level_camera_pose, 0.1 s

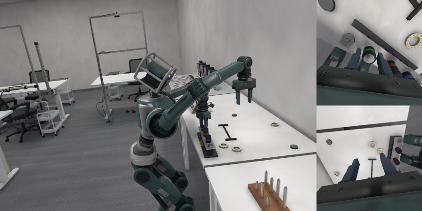R 419 419 1166, 1 100 1, -98 1 -19, 55. L 236 659 1398, -1 100 -1, 37 0 -93, 42. Base. Camera 747, -3 32 95, 99 11 0
R605605541501600501402501481055 L559665600499600499537500407042 B500500500

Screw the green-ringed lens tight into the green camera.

L559665600499600500574500433042
